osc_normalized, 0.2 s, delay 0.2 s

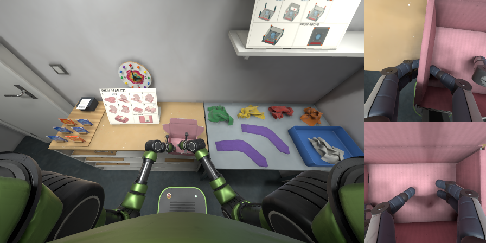R 460 -23 821, 39 -7 -92, -1 -100 7, 41, tips 0 -29 144, 12 29 147, -12 30 145. L 437 110 821, 35 6 -94, -2 -100 -7, 12, tips 0 16 143, 12 -13 144, -12 -14 145. Base. Camera 100 1 1687, 55 1 -83, 1 -100 0

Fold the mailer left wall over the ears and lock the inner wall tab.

[0.000, 0.000, 0.000, 0.000, 0.000, 0.000, 0.33, 0.000, 0.000, 0.000, 0.000, 0.000, 0.000, 0.000, 0.000, 0.000, 0.000, 0.000, 0.000, 0.000, 0.000, 0.000, 1.00, 0.000, 0.000, 0.000, 0.000, 0.020, -0.003, 0.000, 0.020, -0.004, 0.000, 0.000, 0.000]
